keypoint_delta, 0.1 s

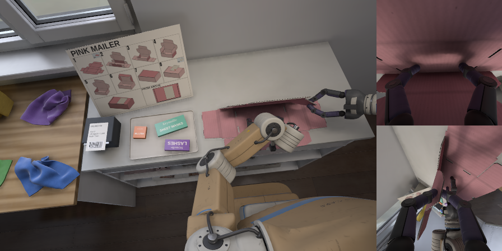R 379 669 355, -69 62 38, 11 60 -79, 0, tips 0 -11 146, 0 5 146. L 233 782 356, -6 77 63, -100 0 -9, 81, tips 0 49 145, 0 -48 145. Base. Camera 1559, -8 91 40, 100 8 0

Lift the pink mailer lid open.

R504494525488495485485491482t500506498i500488493 L499508501502502498493503499t500499501i500501501 B500500500
